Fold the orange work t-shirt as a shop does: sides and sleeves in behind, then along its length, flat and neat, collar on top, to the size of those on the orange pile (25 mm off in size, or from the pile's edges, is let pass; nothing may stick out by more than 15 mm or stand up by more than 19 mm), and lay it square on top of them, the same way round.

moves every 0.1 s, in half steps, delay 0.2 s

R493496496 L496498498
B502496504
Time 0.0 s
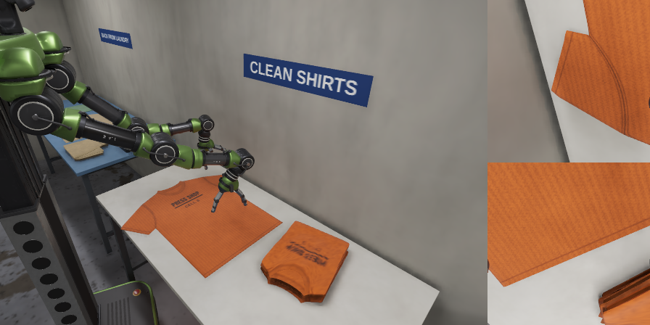C530 R483704507500600500592500539126t500425646i512574647m488574647e426618478 L460701607544588518419548466126t500575645i512426647m488426647e370639569

B508487515
B516476530
B524465544
B530457554
R506502494 B534452560
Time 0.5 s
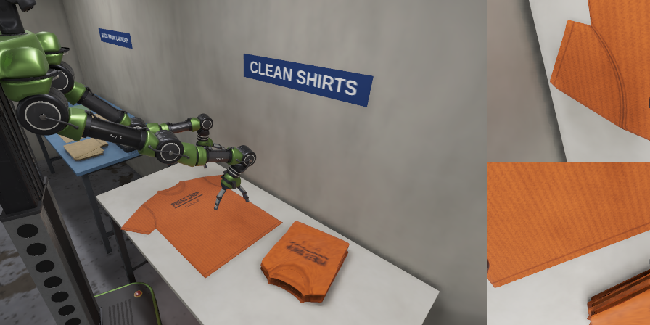C530 R489704515500600500589500546126t500425646i512574647m488574647e436617481 L458701613543588522422548460126t500575645i512426647m488426647e372638567

B535451562
B534453560
B529458553
B523466542
B515477529
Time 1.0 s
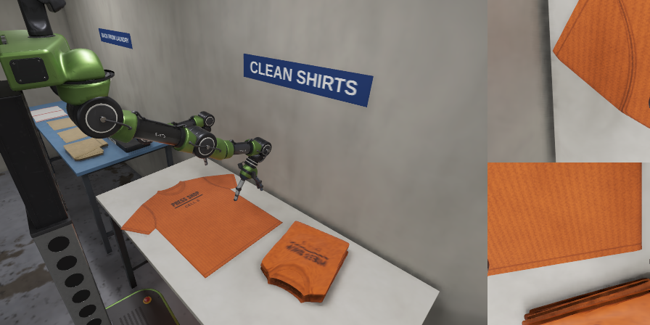C530 R508705537499600500577501564126t500425646i512574647m488574647e461617493 L456701626536588531432548444126t500575645i512426647m488426647e380639563

B507489514
hold
hold
hold
hold
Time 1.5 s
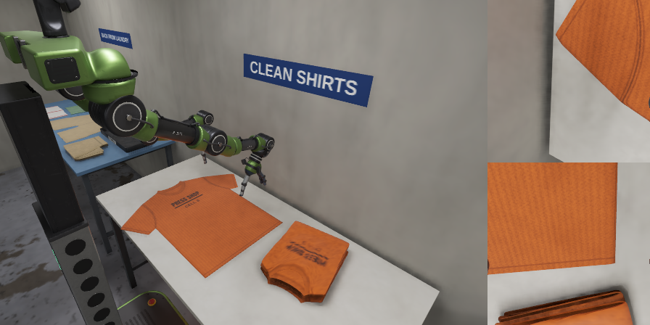C530 R510704543500600500573500568126t500425646i512574647m488574647e466618497 L453701629535588533436548440126t500575645i512426647m488426647e381639562

hold
hold
hold
hold
hold
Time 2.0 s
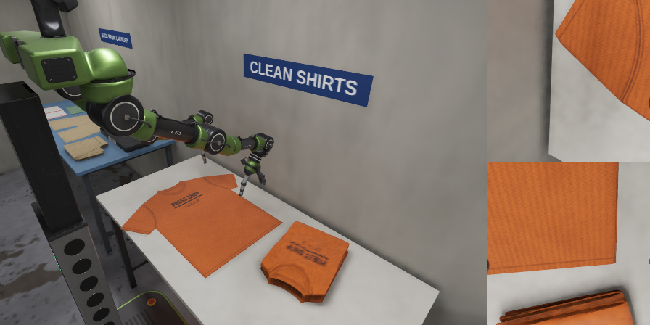C530 R510704543500600500573500568126t500425646i512574647m488574647e467617497 L454701629535588532435548440126t500575645i512426647m488426647e382638562

hold
hold
hold
hold
R500496492501498499500t500506500i500494500m500494500 L493498498499502501500t500493500i500507500m500507500
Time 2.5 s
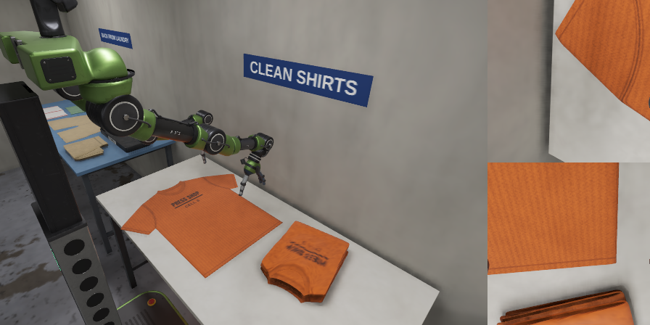C530 R510704543500600500573500568126t500425646i512574647m488574647e466617497 L454701629535588532436548440126t500575645i512426647m488426647e382639562

R503496489501496499500t500512500i500488500m500488500 L484498501497504503500t500488500i500512500m500512500
R513498482503490497500t500511500i500489500m500489500 L472498505493508507500t500488500i500511500m500511500
R523498478506486495500t500511499i500490499m500490499 L459498509490514512500t500489500i500511500m500511500
R533500471507480493500t500511500i500489500m500489500 L449500513487518515500t500489500i500511500m500511500
R539500466507476493500t500511500i500489500m500489500 L440500515485522519500t500489500i500511500m500511500
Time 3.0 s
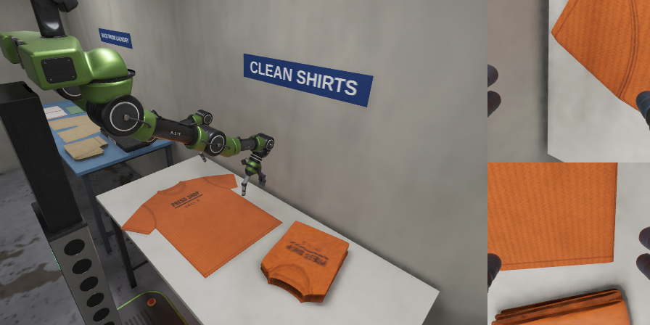C530 R512704542501600501570498571105t500438646i512560647m488560647e466619495 L450701630533590528432544441105t500561646i512439647m488439647e381638564

R542498460506474495500t500512500i500488500m500488500 L437500515485522519500t500489500i500511500m500511500
R542498457504474496500t500511500i500489500m500489500 L436500514485524522500t500489500i500511500m500511500
R542496452503474497500t500511500i500489500m500489500 L437500515487524521500t500489500i500511500m500511500
R541494450501474499500t500502500i500499500m500499500 L439502514488524522500t500489500i500511500m500511500
R541494447500474500500t500508499i500494499m500494499 L440500512488526522500t500494499i500505499m500505499
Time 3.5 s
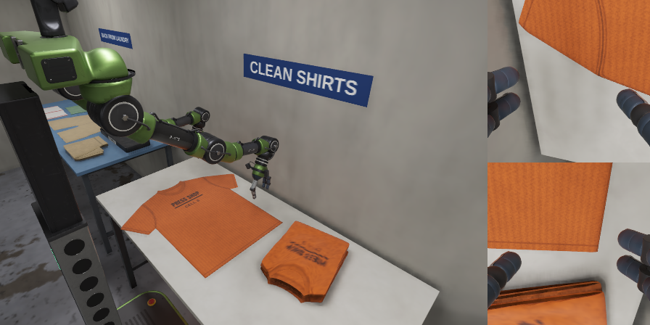C530 R521705535504600506557493582071t500455646i512544647m488544647e467624490 L438702633524596514418528450071t500545646i512456647m488456647e381634570

R541490447499474499500t500503500i500497500m500497500 L443500512489526524500t500498500i500502500m500502500
R537490449499476499500t500505500i500495500m500495500 L449500510491524522500t500494499i500505499m500505499
R531488451499478499500t500505500i500497500m500497500 L455500507492522518500t500484497i500512498m500512498
R522490460500484500500t500516497i500488498m500488498 L463500505494516514500t500496500i500503500m500503500
R514492471500490500500t500504500i500497500m500497500 L474498502497512508500t500504501i500498501m500498501
